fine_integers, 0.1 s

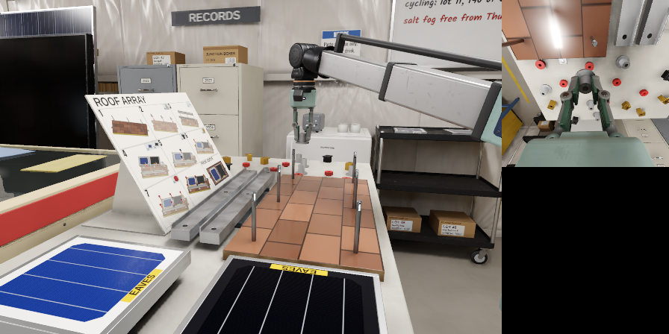R 636 585 1019, 0 0 -100, 0 100 0, 21. Base. Camera -409 461 1157, 94 26 -22, 26 -96 0
63572,58491,101936,13,31379,-25,2052,0,0,0

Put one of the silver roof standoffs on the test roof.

60062,60243,101936,0,31415,-5,1227,0,0,-1
